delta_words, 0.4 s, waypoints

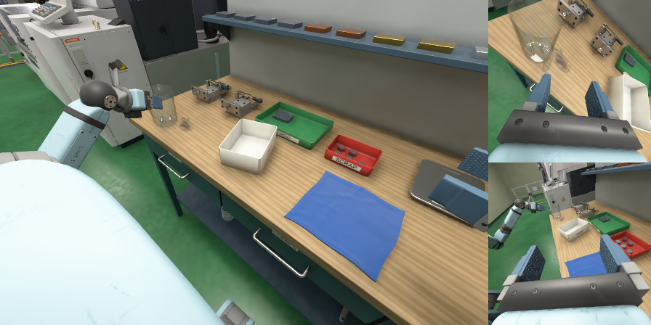R 302 206 191, -56 7 83, 83 3 56, 94. L -309 319 615, 28 53 80, 96 -20 -20, 60. Camera 1386, 0 69 73, 100 0 0

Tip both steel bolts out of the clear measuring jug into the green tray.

R right 0 L left 13 down 33 away 56 tipnear 7 ccw 25 tipleft 12
